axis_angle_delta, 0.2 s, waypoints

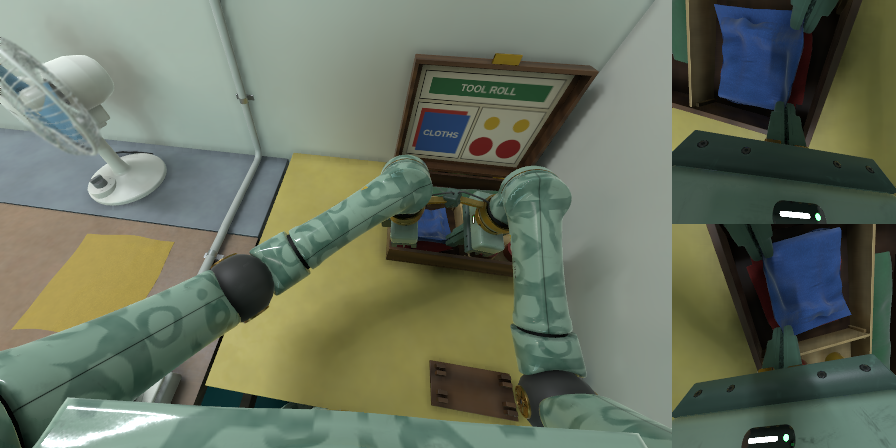R 479 -239 830, 22 18 -96, 97 -10 21, 2. L 487 -135 825, 17 -22 -96, -98 9 -19, 2. Base. Head 3 54. Camera 153 4 1328, 58 3 -81, 5 -100 0

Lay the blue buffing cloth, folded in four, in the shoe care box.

right position: -0.2 -0.1 -0.4; rotation: -0.05 1.00 0.00 0.8; gripper: 0.0
left position: -0.3 0.0 -0.4; rotation: -0.03 1.00 0.00 0.5; gripper: 0.0
base: 0.0 0.0 0.0
head: 0.1 0.0
